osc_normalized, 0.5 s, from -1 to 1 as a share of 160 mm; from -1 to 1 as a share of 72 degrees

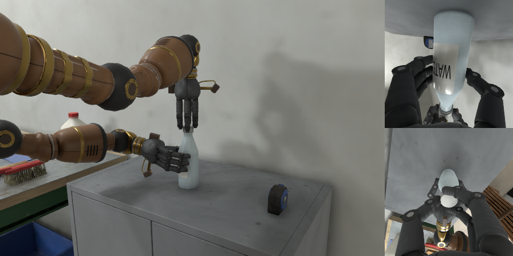R 740 -138 201, -1 0 -100, -84 -54 0, 26, tips 0 -23 144, 23 -3 138, 0 21 146, -23 0 142. L 737 -132 93, 36 -91 -21, 93 36 0, 55, tips 0 38 144, 23 -35 146, 0 -35 147, -23 -35 147. Camera -28 -672 406, 81 55 -22, 56 -83 -1

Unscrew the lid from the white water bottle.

[0.001, 0.001, -0.001, 0.001, -0.003, 0.314, 0.83, 0.000, 0.000, 0.000, 0.000, 0.097, 0.055, 0.000, 0.000, 0.000, 0.000, 0.008, 0.000, 0.002, 0.005, 0.003, 0.000, 0.000, 0.001, 0.35, 0.000, 0.000, 0.000, 0.000, 0.000, 0.000, 0.000, 0.000, 0.000, 0.000, 0.000, 0.000]
